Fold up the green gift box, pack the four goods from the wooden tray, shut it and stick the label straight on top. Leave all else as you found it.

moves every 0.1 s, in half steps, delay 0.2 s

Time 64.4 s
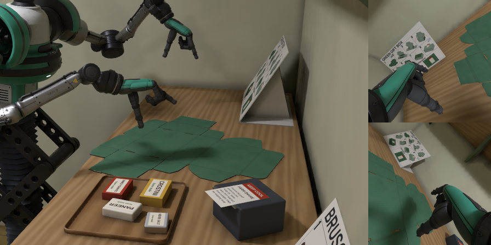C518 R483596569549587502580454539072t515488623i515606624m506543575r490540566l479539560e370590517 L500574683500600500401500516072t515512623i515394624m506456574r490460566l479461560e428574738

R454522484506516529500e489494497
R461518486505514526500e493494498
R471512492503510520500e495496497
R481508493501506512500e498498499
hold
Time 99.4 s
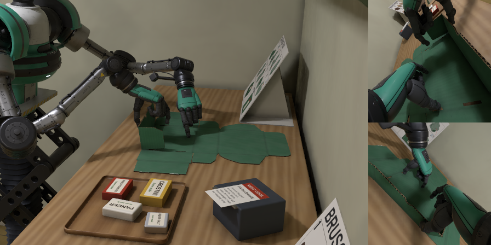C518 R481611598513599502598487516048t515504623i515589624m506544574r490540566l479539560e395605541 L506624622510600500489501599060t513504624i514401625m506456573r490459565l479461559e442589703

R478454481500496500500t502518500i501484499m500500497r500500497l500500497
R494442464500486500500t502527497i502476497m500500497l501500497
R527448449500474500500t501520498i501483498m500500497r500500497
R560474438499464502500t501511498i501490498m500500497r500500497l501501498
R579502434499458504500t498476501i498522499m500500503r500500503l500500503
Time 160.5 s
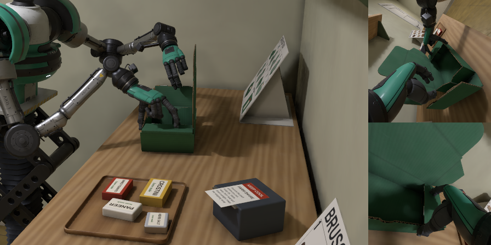C518 R485609587522597493592477468096t515489623i523606624m506606626r490540566l479539559e391614559 L497592644536591480505520598026t515475625i523434626m506434625r490461562l478460557e429582732

L506526596444496501500t500502500i500498500m500498500r500500502l501500501
L510558580449498504500t500505500i500495500m500495500r500499501
Rm500487501 L508574560455498504500t500501500i500498500m500499500r500499501
Rt502503500 L503584532464500504500t500506500i500494500m500494500e468574453
L501582510472500504500t500502500i500499500m500499500e483560455
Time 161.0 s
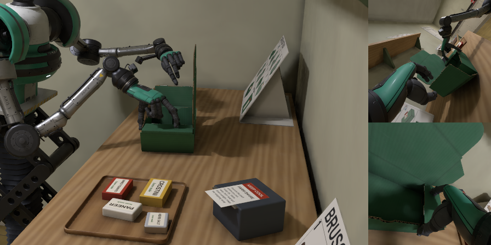C518 R484609587522597493592477468096t515489623i523606624m506606626r490540566l479539559e391614559 L495594668539568438504566575036t515478625i523428626m506428625r490460565l479460559e404585745

L499572490482500501500t500507500i500494500m500494500e491546459
L499558473488500501500t500501500i500499500m500499500e496536464
L499536452t500506500i500494500m500494500e501524473
L498524432t500501500i500499500m500499500e504520476
Rt501502501 L496508418t500507500i500494500m500493500e506518478
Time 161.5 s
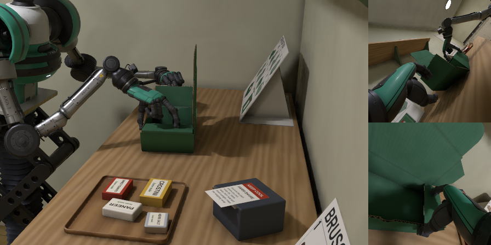C518 R484609587521597492592477469096t516490622i523606624m506606625r490540566l479539559e391614559 L495610668539554425503580560046t515484625i523423626m506423626r491460566l479460559e399599734

L497498414t500506500i500494500m500494500e511514478
L496484418i500493500e513508486
L496474426506500498500i501495500
Rt500503500 L499466436514500498500
L499468442522500498500
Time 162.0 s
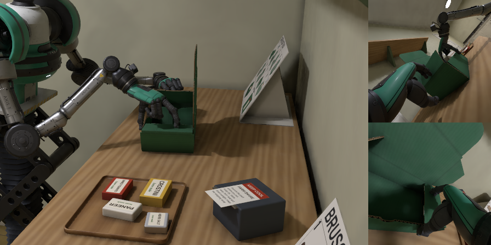C518 R485609587521597492592477469096t516489623i523606624m506606625r490540566l479539559e391614559 L494610648538555426503580560061t514491625i523415626m506415626r491460566l479460559e402603729

Rm500488502 L489476451525498499500
L481484460522498498500t501498500i500500499m500502500
L484494471520500499500i500503500
Rm500487503 L493502481520500499500t500496500i500505500m500505500e530464519
R499512498 L501508489525500499500t500496500i500506501
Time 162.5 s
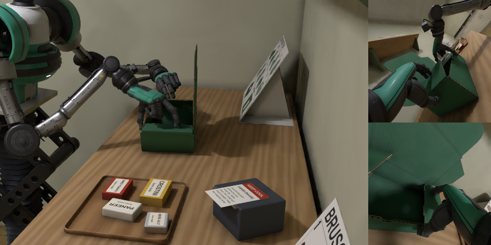C518 R484609587522597492592477468096t516490622i523606624m506607625r490540566l479539559e391614559 L491604636540567437503568574062t515491625i524412625m506416626r491460566l479460559e409597733

L500510494529500498500i500505500m500505500
L501510496531502498500t500502500i500504500
Rm500487502 L501512496529502498500i500506500m500505500
L501512496529500498500
L501514496531500498500i500505500m500506500
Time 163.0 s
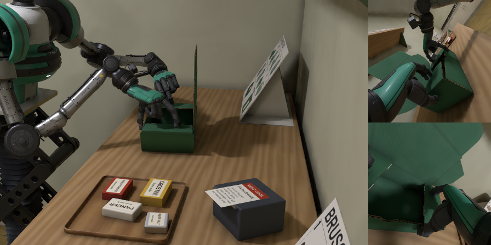C518 R484609587522597492592477468096t515490622i523606624m506606626r490540566l479539559e391614559 L491607634540579454505549587054t515489625i524418626m506422626r491460566l479460559e417588737

L501514498533500499500t500499500i500501500m500501500
L501514498535500499500t501492499i500503499m500503499r500500499l500500499
L501514498535500499500r500499498l500500498
Rm500487502 L501514498535500499500r500500497
Rm500487501 L502510499533500499500t500498500r499499498l500500498
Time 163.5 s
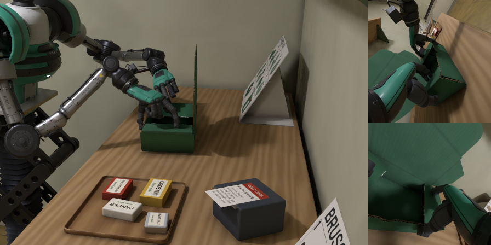C518 R484609587522597492592477468096t516490622i523606624m506606626r490540566l479539559e391614559 L491610635541588477505523597046t515486624i523422625m506427625r491460565l479460559e424584735

L503508503527500501500r499500498
L507508504516502512500
L512510505505502526500r500500499
L512516505500500529500
L509520504500500523500
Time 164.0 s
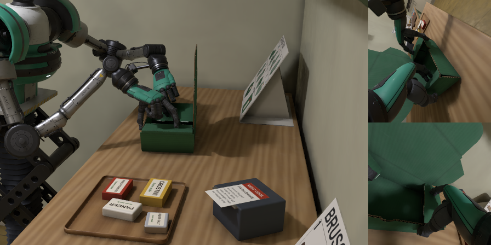C518 R484609587522597493592477469096t516490622i523606624m507607625r490540566l479539559e391614559 L491612636537593495505503600043t515483624i524423625m506427625r490460562l479460557e431583730

L504522501502500514500
L502520499
hold
Lt500495500i500505500m500506500
L501506502r500500501
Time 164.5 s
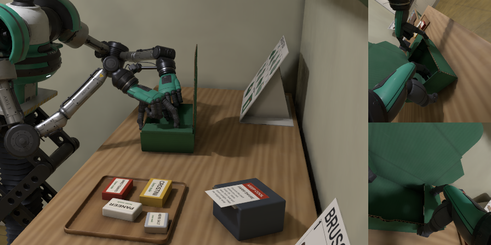C518 R484609587522597493592477469096t516490622i523606624m507606625r490540566l479539559e391614559 L492617636524597495505504600042t515483624i524424625m506427625r490459562l479460557e433584726

Li500505500
Lt500496500i500505500m500506499
Rt499502501 Lt500496500m500506499
Rm499487502 Li499505500m500506499
Lt500496499i499505499m500507498
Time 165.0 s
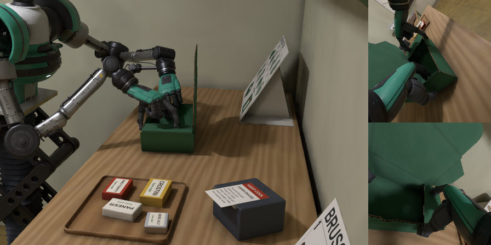C518 R484609587522597493592477469096t516490622i523606624m507606625r490540566l479539559e391614559 L492617636524597495505503600032t516477624i524429625m507431625r490459561l479460556e433584726

Li500505499
Li500505499
Lm499506499
hold
hold
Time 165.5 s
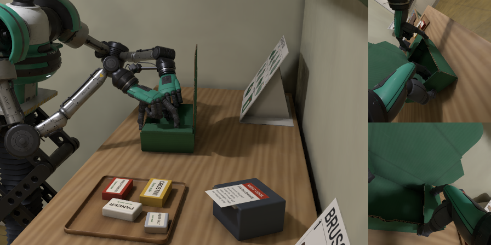C518 R484609587521597493592477469096t515490623i523606624m506606625r490540566l479539559e391614559 L492617636524597495505503600025t516472623i524431625m507433625r490459561l479460556e433584726

hold
hold
Rt500502500
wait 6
Rm500487503
hold
hold
hold
hold
hold
Rm499488502
Rm499488501
hold
hold
hold
hold
